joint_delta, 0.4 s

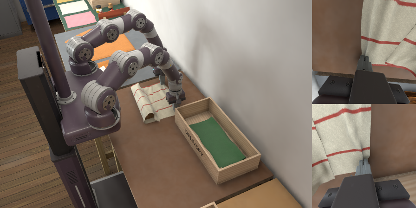R joints -29 66 25 59 0 29 -58, 474 37 814, 1 0 -100, 100 -5 1, 2. L joints 14 75 3 80 0 23 -108, 502 302 814, 1 0 -100, -100 6 -1, 2. Torso joints 807. Base. Camera -11 -1060 1923, 24 71 -66, 93 -37 -6

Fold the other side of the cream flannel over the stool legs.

R498500504503503497500498 L502500503503504499494498 B500500500
